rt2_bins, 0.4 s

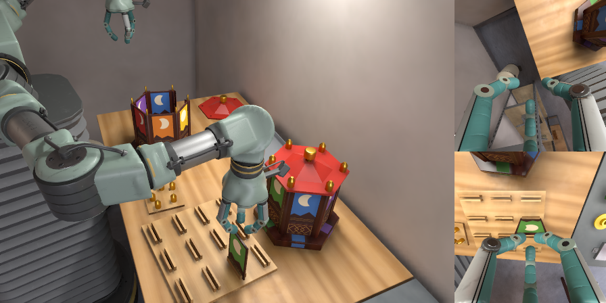R 375 -623 158, 0 0 -100, -55 -83 0, 17, tips 0 -17 147, 14 8 147, -15 9 147. L 450 220 283, 0 0 -100, 0 -100 0, 43, tips 0 30 147, 25 -15 147, -25 -15 147. Base. Camera 60 -1008 713, 46 66 -60, 83 -55 4

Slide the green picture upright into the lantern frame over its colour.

0 128 130 100 126 128 128 233 128 131 128 125 126 128 131 126 128 128 128 128 128 128 128 177 128 128 128 128 128 128 128 128 128 128 128 128
